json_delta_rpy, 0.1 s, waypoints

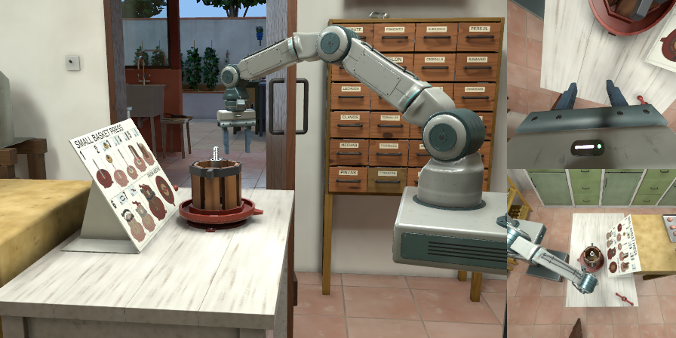R 678 -221 163, -2 1 -100, 82 57 -1, 56. Base. Camera 103 1340 456, 31 -93 -21, -95 -32 0

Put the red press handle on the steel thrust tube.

{"arm": {"position": {"x": 2.4, "y": -83.8, "z": -51.7}, "rotation": {"roll": -1.4, "pitch": -0.5, "yaw": 16.4}}, "base": {"forward": 0.2, "left": 0.0, "turn_left": 0.0}}
